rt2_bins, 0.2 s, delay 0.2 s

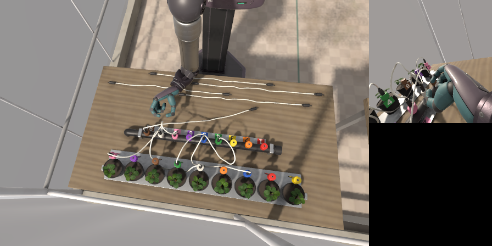R 598 -168 98, 92 10 -38, 21 -94 27, 9, tips 18 30 107, 18 64 107, 6 44 74, -10 40 66, -21 39 59. Base. Camera 865 16 909, -30 -11 -95, -15 99 -7

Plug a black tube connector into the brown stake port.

0 118 161 124 115 145 166 230 128 128 128 128 128 128 128 128 128 128 128 128 128 128 128 128 128 128
